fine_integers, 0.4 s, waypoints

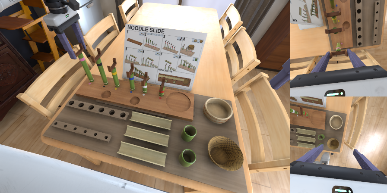R 409 -285 1074, 0 0 -100, 0 -100 0, 128. L 590 452 934, 0 0 -100, -100 1 0, 73. Base. Head 14 52. Camera 143 18 1279, 60 15 -79, 24 -97 0
40887,-28482,107369,-31412,2,-10,12800,58993,45207,93385,-22067,22359,-7,7337,0,0,0,2456,9068

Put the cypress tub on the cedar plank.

41276,-28385,106717,-31410,413,-10,12800,58991,45191,93889,-22053,22355,-38,9000,-16,-2,2,2474,9047
